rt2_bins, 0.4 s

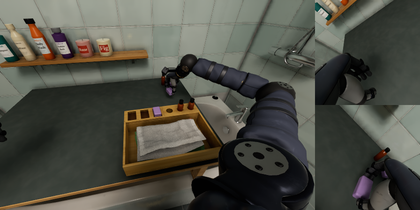R 528 -486 79, 2 0 -100, 96 -29 2, 47, tips 15 15 124, 24 77 126, 6 77 125, -10 42 56, -22 42 51. L 501 163 192, 0 1 -100, -97 23 1, 26, tips 14 -26 124, 21 -68 125, 4 -68 125, -13 -68 122, -28 -70 109. Base. Head -39 40. Camera 116 -54 462, 59 -48 -64, -63 -78 0

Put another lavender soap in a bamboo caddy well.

0 125 159 152 128 128 119 169 128 128 128 128 128 128 128 128 128 128 128 128 128 128 128 128 128 128 128 128 128 184 128 128 128 128 128 128 128 128 128 128 128 128 128 128 128 128 128 128 128 128
